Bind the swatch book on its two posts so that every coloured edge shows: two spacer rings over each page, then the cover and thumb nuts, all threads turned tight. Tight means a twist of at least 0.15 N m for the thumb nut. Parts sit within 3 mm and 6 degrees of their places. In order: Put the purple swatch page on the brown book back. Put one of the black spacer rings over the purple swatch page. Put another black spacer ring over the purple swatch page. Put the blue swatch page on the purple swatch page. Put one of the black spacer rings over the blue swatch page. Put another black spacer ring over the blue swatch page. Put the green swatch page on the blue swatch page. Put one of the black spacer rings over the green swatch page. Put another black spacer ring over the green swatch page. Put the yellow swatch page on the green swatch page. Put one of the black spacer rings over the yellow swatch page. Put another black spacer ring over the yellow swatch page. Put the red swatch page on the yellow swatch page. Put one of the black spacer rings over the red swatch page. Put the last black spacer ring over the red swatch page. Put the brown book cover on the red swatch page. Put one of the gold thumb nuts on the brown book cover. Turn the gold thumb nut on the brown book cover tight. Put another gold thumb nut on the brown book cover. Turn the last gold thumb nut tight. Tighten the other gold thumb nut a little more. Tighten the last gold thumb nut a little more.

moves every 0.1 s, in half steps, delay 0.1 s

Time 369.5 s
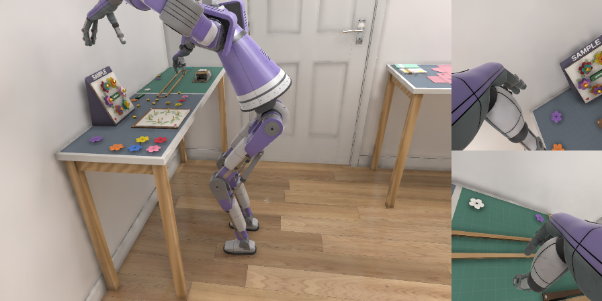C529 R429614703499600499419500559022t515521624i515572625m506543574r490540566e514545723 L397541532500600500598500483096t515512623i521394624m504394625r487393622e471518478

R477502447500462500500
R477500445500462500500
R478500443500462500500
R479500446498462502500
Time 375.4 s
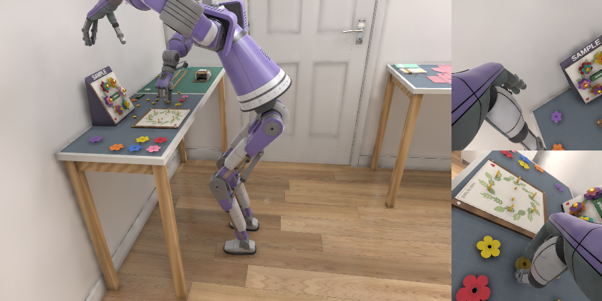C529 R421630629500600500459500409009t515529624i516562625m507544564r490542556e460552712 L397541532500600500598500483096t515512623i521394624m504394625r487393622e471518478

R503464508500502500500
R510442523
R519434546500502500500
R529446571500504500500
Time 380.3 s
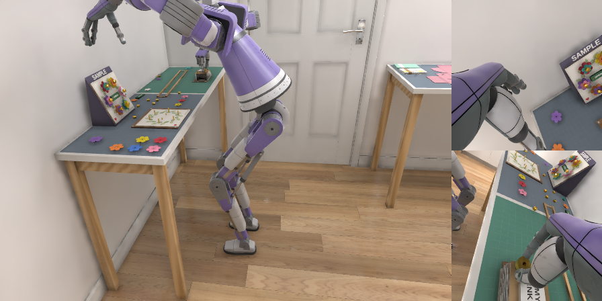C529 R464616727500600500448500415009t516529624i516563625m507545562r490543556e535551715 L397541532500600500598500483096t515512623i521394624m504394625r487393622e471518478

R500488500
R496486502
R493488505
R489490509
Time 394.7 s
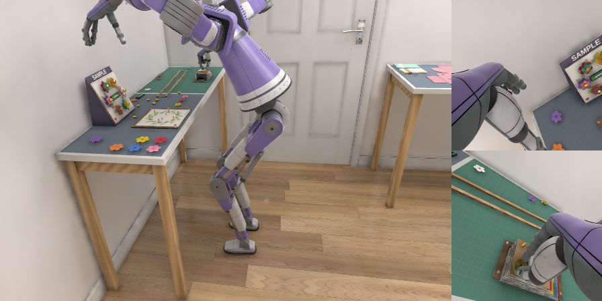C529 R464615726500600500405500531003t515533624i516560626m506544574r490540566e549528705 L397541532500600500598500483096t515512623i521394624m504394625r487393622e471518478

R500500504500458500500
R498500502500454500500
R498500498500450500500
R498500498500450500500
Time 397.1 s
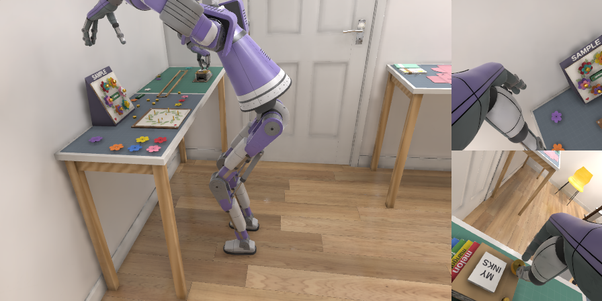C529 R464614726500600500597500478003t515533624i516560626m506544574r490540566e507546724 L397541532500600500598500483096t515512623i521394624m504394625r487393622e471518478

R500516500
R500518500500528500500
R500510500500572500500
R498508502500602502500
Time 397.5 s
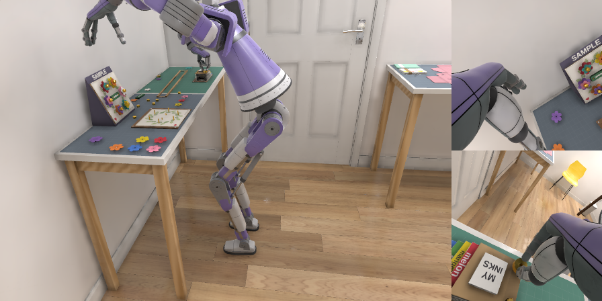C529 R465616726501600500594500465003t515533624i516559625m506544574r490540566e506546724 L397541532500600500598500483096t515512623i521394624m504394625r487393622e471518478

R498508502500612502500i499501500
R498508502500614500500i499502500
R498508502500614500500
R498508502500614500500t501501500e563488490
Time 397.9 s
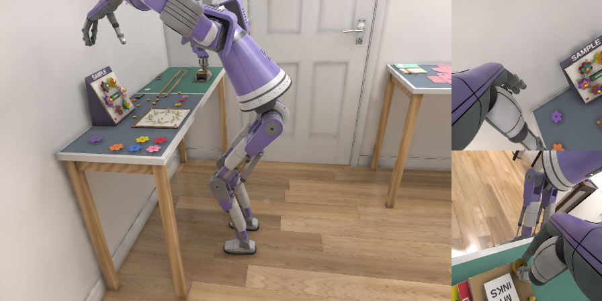C529 R464616726501600500541500409003t515533624i516559625m506544574r490540566e511545723 L397541532500600500598500483096t515512623i521394624m504394625r487393622e471518478

R500508502500612500500e574490481
R500508502500612502500e579484476
R500508502500612502500e581482470
R502508502500614500500i499502501
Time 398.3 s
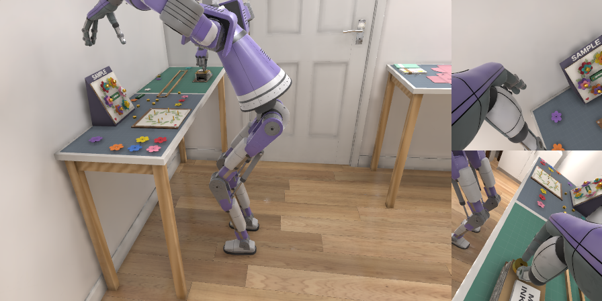C529 R464616726500600500463500407003t515534624i516560625m506544574r490540566e526542720 L397541532500600500598500483096t515512623i521394624m504394625r487393622e471518478

R502508502500612500500
R502506502500612500500
R504508500500612502500
R502500500498584504500
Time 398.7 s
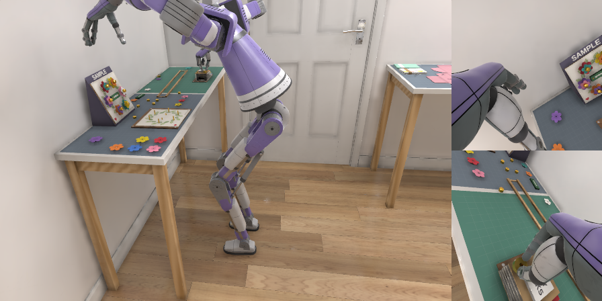C529 R464616727501600501408502461003t514534624i515561626m506544574r490540566e541535712 L397541532500600500598500483096t515512623i521394624m504394625r487393622e471518478

R502490498498542502500t503499500
R500490500500484500500t503499501
R498494500500432500500t500499501i500499500
R498498500498400502500t499500500
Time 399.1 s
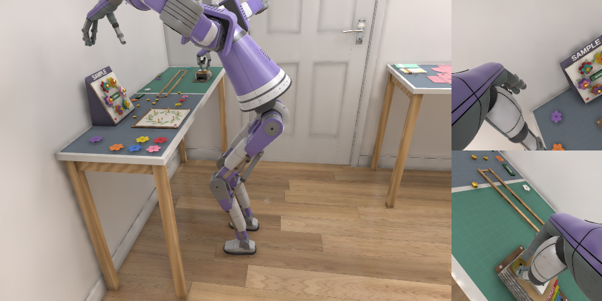C529 R464615727501600500403501475004t516533625i515561626m506544574r490540566e544529709 L397541532500600500598500483096t515512623i521394624m504394625r487393622e471518478

R498498500498392502500
R498500500500390500500
R498500498500388500500
R500500498500390498500
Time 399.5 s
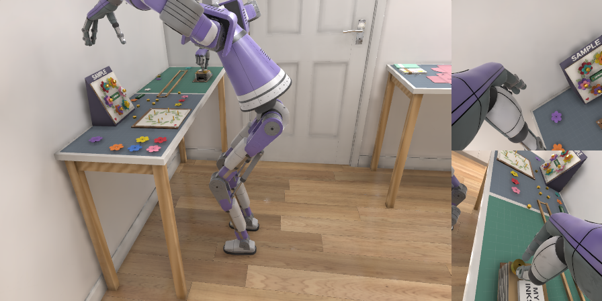C529 R464615727500600500449500414003t515534624i515560626m506544574r490540566e534539716 L397541532500600500598500483096t515512623i521394624m504394625r487393622e471518478

R502500498500390498500
R502502498500388498500
R500502500500388498500
R500500500502390498500
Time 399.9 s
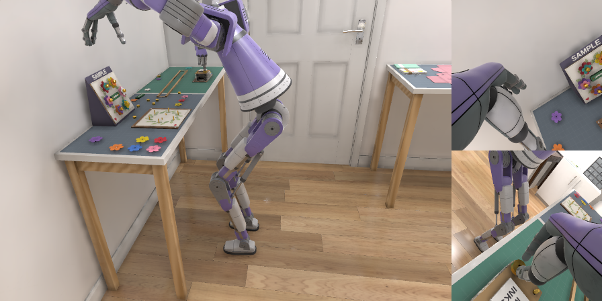C529 R464615726499600500526500403003t515534624i515560626m506544574r490540566e518543722 L397541532500600500598500483096t515512623i521394624m504394625r487393622e471518478

R502500500502388498500
R502500500502388498500
R502502500500390498500
R500502498500416500500
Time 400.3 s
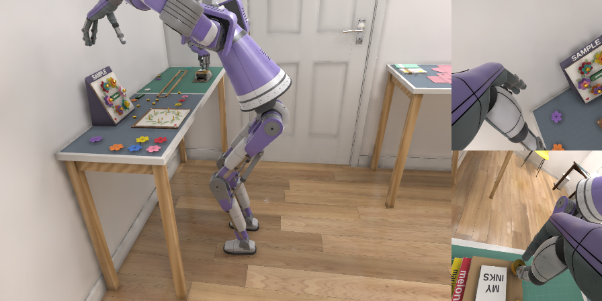C529 R464615727500600500588500452003t515534624i515560626m506544574r490540566e508545723 L397541532500600500598500483096t515512623i521394624m504394625r487393622e471518478

R500500500500460500500
hold
hold
R500502500
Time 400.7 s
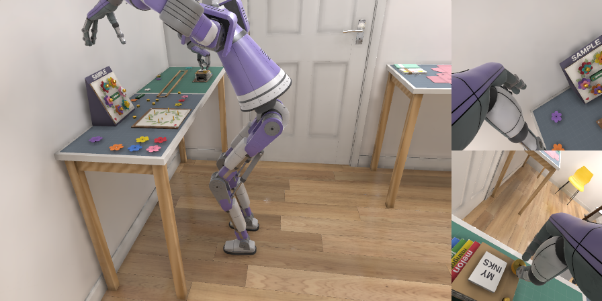C529 R464615727500600500597500478003t515534624i515560626m506544574r490540566e507545723 L397541532500600500598500483096t515512623i521394624m504394625r487393622e471518478

R500510498
R500516498500508500500
R500514500500546500500
R498508500500586500500
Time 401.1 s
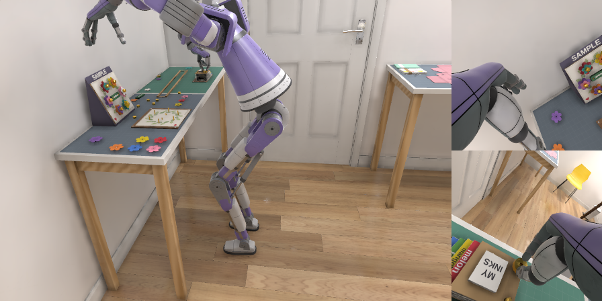C529 R464616726500600500596500472003t515534624i515560626m506544574r490540566e507546724 L397541532500600500598500483096t515512623i521394624m504394625r487393622e471518478

R498508502500606500500
R498506502500612500500i500500499
R500506502500612500500e545492495 Le500500500
R500506502500612500500
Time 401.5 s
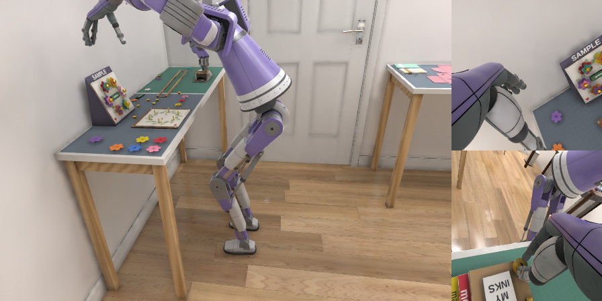C529 R464616726500600500552500415003t515534624i516560625m506544574r490540566e510545723 L397541532500600500598500483096t515512623i521394624m504394625r487393622e471518478

R500506502500614500500
R500506502500614500500t501502500i500498500
R500506502500614500500t502507498i501494498m500500498r500500498
R502506502500614502500t502511497i501490497m500500497r500500497e582480468
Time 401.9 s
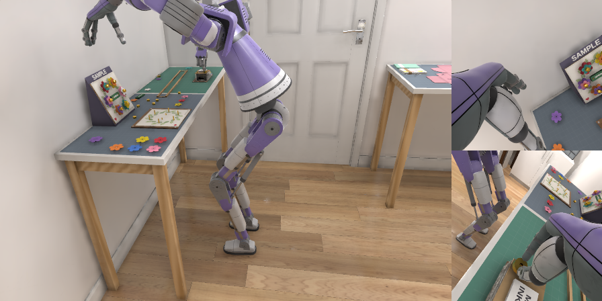C529 R464617726501600501474501403002t514534624i516560625m506544574r490540566e523541721 L397541532500600500598500483096t515512623i521394624m504394625r487393622e471518478

R504506502498612502500m500500497r500500497
R504508502498614502500i501493498m500500497r500500497
R504508502500614500500m500500497r500500497
R504506500500604500500t503508498i501494498m500500497r500500497
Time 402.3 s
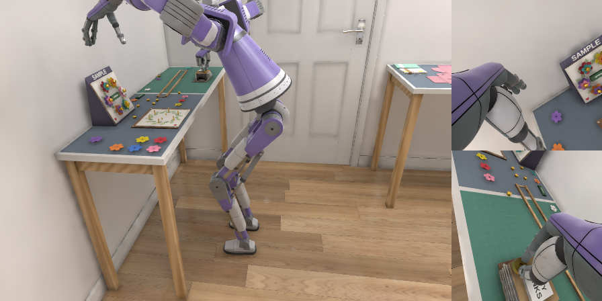C529 R464617727500600500413500451000t513536623i516557624m507544570r490540562e539536713 L397541532500600500598500483096t515512623i521394624m504394625r487393622e471518478

R502498500498568502500t503506499i501496499m500500497r500500497
R502490500498522502500t503505499i500497499m500500497r500501497
R500490500500464500500t503502499i500498499m500500497
R498492498500420500500t503501500i500499500r500501499
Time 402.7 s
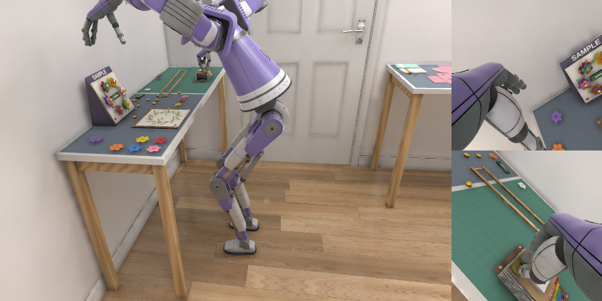C529 R464616727500600500401500484000t513537624i516558624m507544567r490541558e543527709 L397541532500600500598500483096t515512623i521394624m504394625r487393622e471518478

R496498498500400500500t501500500i500501500m500500501r500500501
R498500500500396500500t500496501i499504502m500500505r500499506
R500500500500392500500
R500500500500394500500r500499506
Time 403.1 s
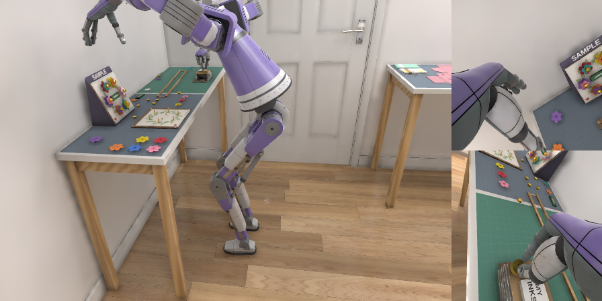C529 R464615727500600500435500424001t515536624i516559625m507544569r490541561e537537714 L397541532500600500598500483096t515512623i521394624m504394625r487393622e471518478

R500500498500394498500m499500502
R500500498500398498500m499500502r500500502
R500502500500396498500t500499500m500500502
R500502500500394498500m500500502
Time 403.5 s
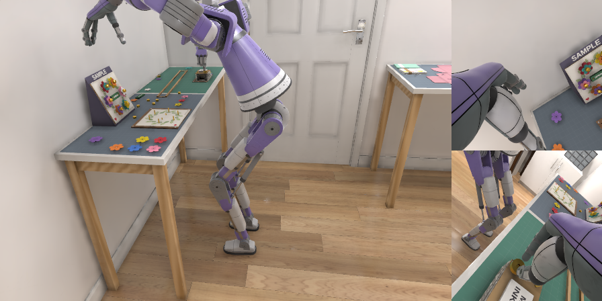C529 R464615726499600500506500400003t515534624i515560626m506544572r490540566e522542721 L397541532500600500598500483096t515512623i521394624m504394625r487393622e471518478

R500502500502396498500m500500502
R502500500502396498500m500500502
R502500500502394498500
R500500500500402498500
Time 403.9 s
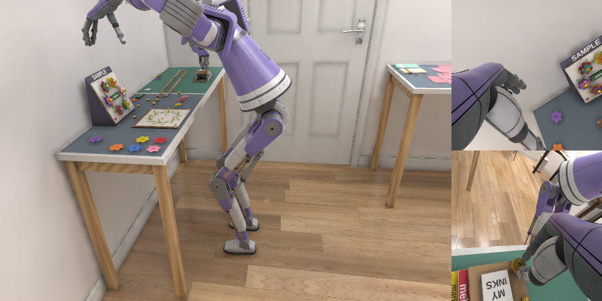C529 R464615727500600500573500432003t515533624i515560626m506544574r490540566e510545723 L397541532500600500598500483096t515512623i521394624m504394625r487393622e471518478

R500502498500436500500
R500502500500476500500
hold
R500500500
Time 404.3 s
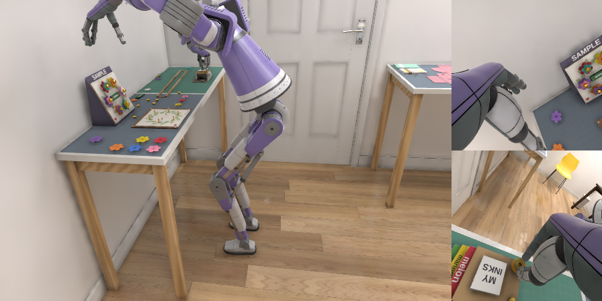C529 R464615726500600500593500464003t515533624i515560626m506544574r490540566e507546723 L397541532500600500598500483096t515512623i521394624m504394625r487393622e471518478

R500502500
R502508500
R504516498500508500500
R504514498500546500500
R500510500500586500500i500501500
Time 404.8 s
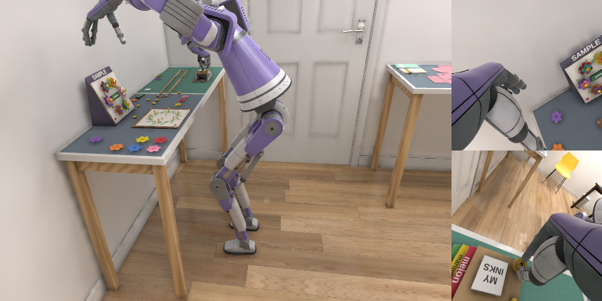C529 R465616726500600500593500463003t515533624i516560626m506544574r490540566e507546723 L397541532500600500598500483096t515512623i521394624m504394625r487393622e471518478

R498508502500610500500
R498508502500614500500i500503500
R498508502502614500500t501501500i499504501e553490491 Le500500500
R500508502502614500500
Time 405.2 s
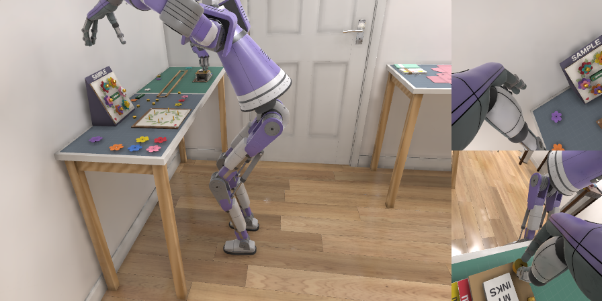C529 R465616726501600500547500412003t514533624i516558625m506544574r490540566e512544723 L397541532500600500598500483096t515512623i521394624m504394625r487393622e471518478

R500508502500614502500
R500508504500614502500i499505501
R500508504500614500500
R502508502500616500500i499505502e584476460
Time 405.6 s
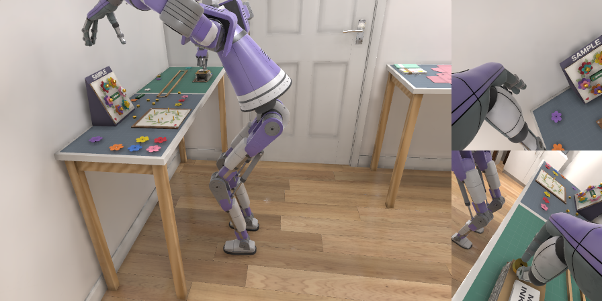C529 R464616726500600500469500405003t515533624i516558625m506544574r490540566e527540719 L397541532500600500598500483096t515512623i521394624m504394625r487393622e471518478

R502508502500614500500i499505502e575472459
R502508502500608502500t501501501
R502500502500568502500i499506502
R502492500498522500500
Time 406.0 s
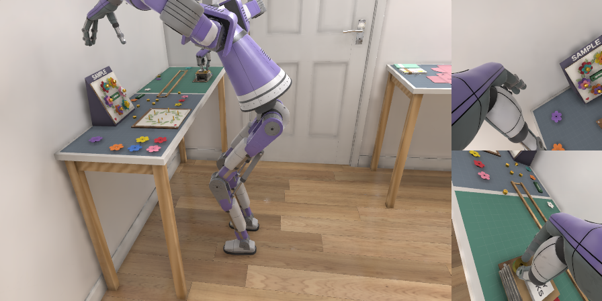C529 R464616727500600500410501456002t515534624i516558625m506544574r490540566e542533711 L397541532500600500598500483096t515512623i521394624m504394625r487393622e471518478

R498492500500468500500i499505501
R498496500500426500500t500499499i500499499
R498498500500406500500i501497499
R498498500498402500500
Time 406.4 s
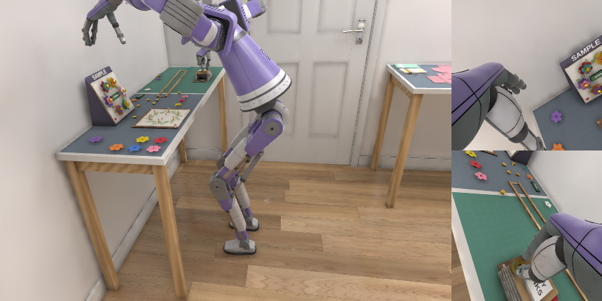C529 R465615727500600500417501444004t516534625i515563626m506544574r490540566e540535712 L397541532500600500598500483096t515512623i521394624m504394625r487393622e471518478

R500500500500402500500i500498500
R500502498500402500500
R500500498500404498500
R500500498500402498500
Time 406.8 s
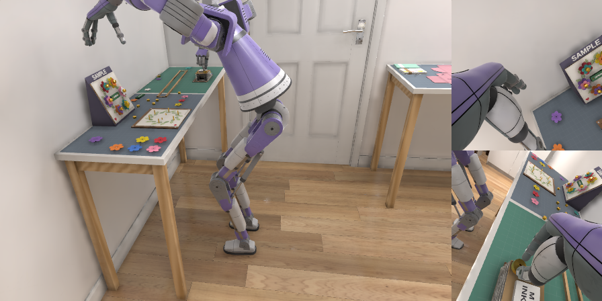C529 R465615726499600500473500404003t515534624i515560626m506544574r490540566e526540719 L397541532500600500598500483096t515512623i521394624m504394625r487393622e471518478

R500500500500404498500
R500500500500402498500
R500502500500404498500
R500502498500400500500
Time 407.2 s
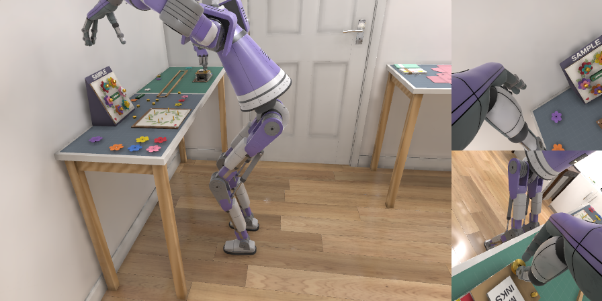C529 R465615726500600500542500409003t515534624i515560626m506544574r490540566e514543723 L397541532500600500598500483096t515512623i521394624m504394625r487393622e471518478

R500500498502402500500
R502500500502410500500
R500500500500442500500
R500500500500478500500
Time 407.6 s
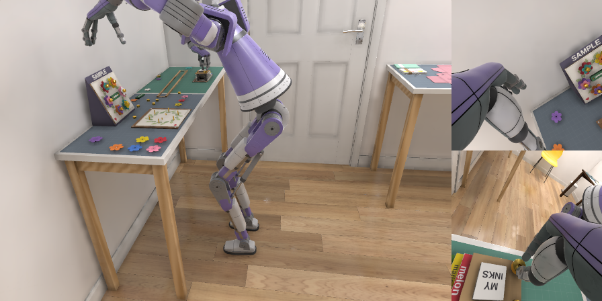C529 R465615726500600500587500450003t515534624i515560626m506544574r490540566e508545723 L397541532500600500598500483096t515512623i521394624m504394625r487393622e471518478

hold
hold
R500510500
R500518500500508500500
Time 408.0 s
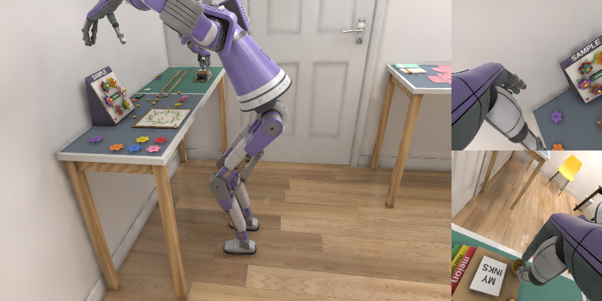C529 R465615726500600500594500466003t515534624i515560626m506544574r490540566e508545723 L397541532500600500598500483096t515512623i521394624m504394625r487393622e471518478

R500514500500544500500
R498508500500586500500
R498508500500608500500i500501500
R498508502500612500500
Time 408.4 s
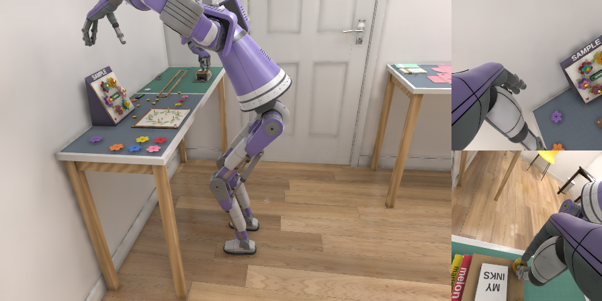C529 R465616726500600501579500439003t515533624i516559626m506544574r490540566e508545723 L397541532500600500598500483096t515512623i521394624m504394625r487393622e471518478

R498508502500616500500t500501501e551490491 Le500500500
R500508502500614500500
R500508502500616502500i499502500
R502508502498614500500
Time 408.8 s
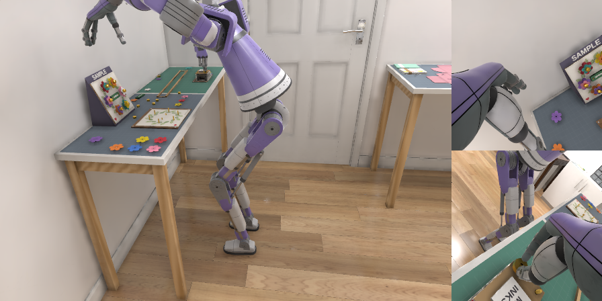C529 R465617726501600501522501402003t515534624i516559625m506544574r490540566e518543722 L397541532500600500598500483096t515512623i521394624m504394625r487393622e471518478

R502508502498614500500t501499500
R502510502500616500500
R504510500500614502500t502498500
R504506500498606502500
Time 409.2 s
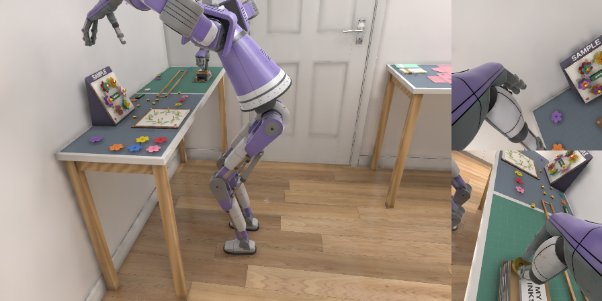C529 R464617727501600501435501424002t513535624i515561625m506544574r490540566e534536716 L397541532500600500598500483096t515512623i521394624m504394625r487393622e471518478

R502498500498568502500t503498501
R500490498498520502500t503497501i500499500
R500490500500462502500t503498501
R500494500500416500500t500500499
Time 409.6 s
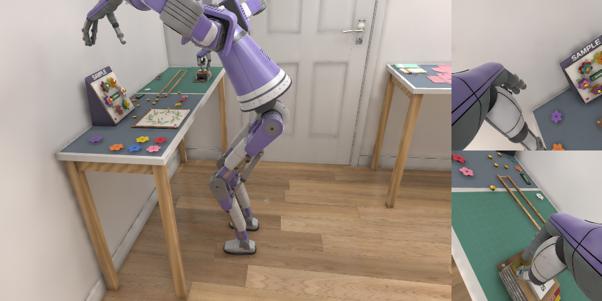C529 R465616726501600500407500462004t516533625i515561625m506544574r490540566e542530711 L397541532500600500598500483096t515512623i521394624m504394625r487393622e471518478

R498500500500392500500t499501500
R498500500500390500500
R498500498500390500500
R500500498500388498500
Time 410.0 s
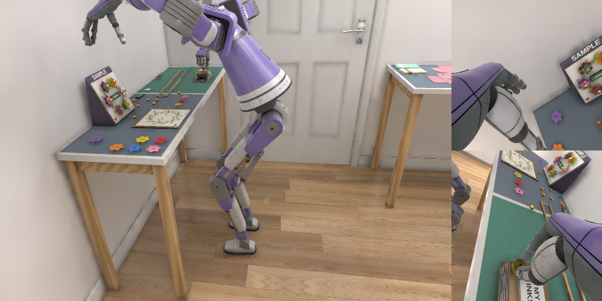C529 R465615727500600500452500412004t516533625i516560625m506544574r490540566e531538717 L397541532500600500598500483096t515512623i521394624m504394625r487393622e471518478

R500502498500388498500
R500502500500390498500
R500500498500386498500
R502500500500388498500
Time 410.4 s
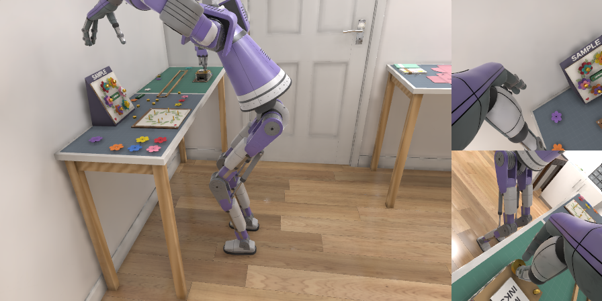C529 R465615726499600500530500405003t515533625i516560625m506544574r490540566e516543722 L397541532500600500598500483096t515512623i521394624m504394625r487393622e471518478

R500500500502388498500
R500500500502394498500
R500500498500434498500
R500500500500474500500
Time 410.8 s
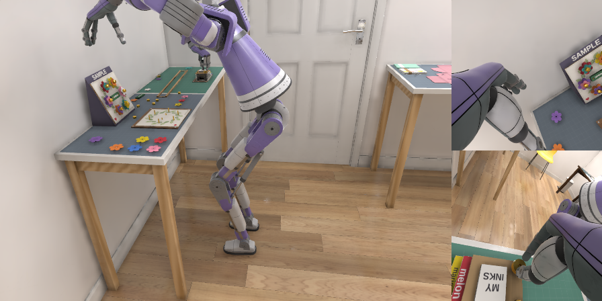C529 R465615726500600500589500454003t515533625i516560625m506544574r490540566e508545723 L397541532500600500598500483096t515512623i521394624m504394625r487393622e471518478

hold
hold
R500510500
R500518500500508500500
